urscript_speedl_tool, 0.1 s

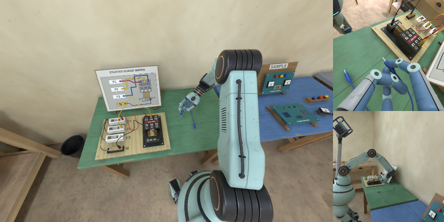R 105 603 442, -59 65 -48, -56 10 82, 17, tips 0 28 100, 11 4 145, -9 0 142. Base. Head -20 53. Camera 718, 0 80 60, 100 0 0

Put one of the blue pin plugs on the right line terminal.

speedl(in_tool([0.043, 0.049, 0.013, 0.12, 0.00, -0.70]), a=5)
rq_move(251)
set_thumb([0.000, 0.000, 0.000])
set_index([0.000, 0.000, 0.000])
set_middle([0.000, 0.000, 0.000])
set_base([0.000, 0.000, 0.00])
set_head([0.00, 0.00])
